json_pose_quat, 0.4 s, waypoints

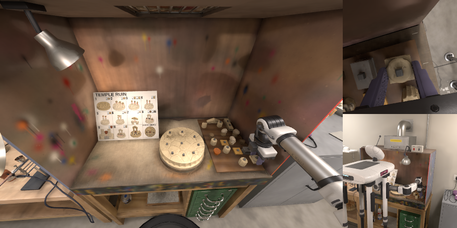R 564 -432 925, -1 -20 -98, -100 4 0, 39. Base. Head -2 36. Camera 257 -4 1433, 80 -3 -59, -4 -100 0
{"arm": {"position": [0.564, -0.432, 0.925], "rotation": [0.071, 0.688, -0.719, 0.068], "gripper": 0.039}, "base": [0.000, 0.000, 0.000], "head": [-0.039, 0.636]}

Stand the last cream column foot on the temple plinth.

{"arm": {"position": [0.596, -0.367, 0.982], "rotation": [0.072, 0.698, -0.709, 0.068], "gripper": 0.029}}
